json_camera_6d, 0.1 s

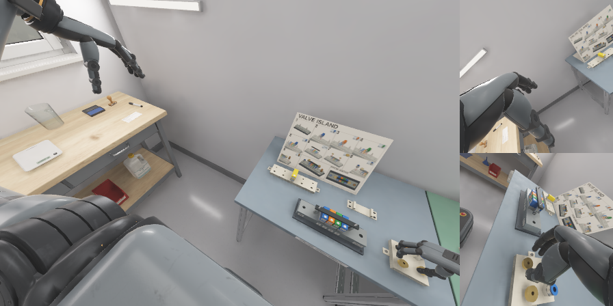R 639 383 538, 1 67 74, -55 -62 57, 40, tips 17 19 124, 26 75 125, 6 75 125, -13 40 66. L -295 -195 408, 0 68 73, -51 63 -58, 96, tips 17 13 122, 29 -106 123, 6 -107 125, -18 -107 121. Base. Camera 720, 0 -68 -73
{"right": {"position": [0.639, 0.383, 0.538], "rotation": [-0.837, 0.411, -0.361, -0.547, -0.616, 0.567], "gripper": 0.040, "thumb": [0.017, 0.019, 0.124], "index": [0.026, 0.075, 0.125], "middle": [0.006, 0.075, 0.125], "ring": [-0.013, 0.040, 0.066]}, "left": {"position": [-0.295, -0.195, 0.408], "rotation": [0.860, 0.374, -0.346, -0.510, 0.632, -0.584], "gripper": 0.096, "thumb": [0.017, 0.013, 0.122], "index": [0.029, -0.106, 0.123], "middle": [0.006, -0.107, 0.125], "ring": [-0.018, -0.107, 0.121]}, "base": [0.000, 0.000, 0.000]}

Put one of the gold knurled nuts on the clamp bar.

{"right": {"position": [0.639, 0.389, 0.545], "rotation": [-0.837, 0.411, -0.361, -0.547, -0.616, 0.567], "gripper": 0.040, "thumb": [0.017, 0.019, 0.124], "index": [0.026, 0.075, 0.125], "middle": [0.006, 0.075, 0.125], "ring": [-0.013, 0.040, 0.066]}, "left": {"position": [-0.295, -0.195, 0.408], "rotation": [0.860, 0.375, -0.346, -0.510, 0.632, -0.584], "gripper": 0.096, "thumb": [0.017, 0.013, 0.122], "index": [0.029, -0.106, 0.123], "middle": [0.006, -0.107, 0.125], "ring": [-0.018, -0.107, 0.121]}, "base": [0.000, 0.000, 0.000]}
